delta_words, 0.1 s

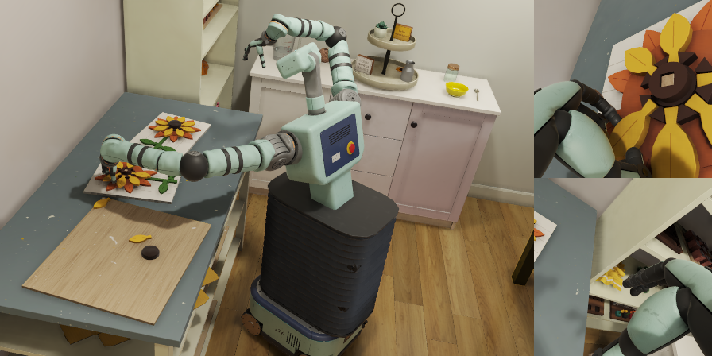R 36 874 2135, 0 100 0, -77 0 64, 81, tips 13 -10 103, 18 89 104, 3 90 105. L -442 1151 1621, 3 100 -4, 59 -5 -81, 17, tips 15 -19 91, 14 -59 91, 5 -37 54. Base. Camera 1173, 6 56 83, 100 -10 0

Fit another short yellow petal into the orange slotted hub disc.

R right 0t500500500 L right 2 away 1 close 15t500497499i501504499m500500500 B500500500
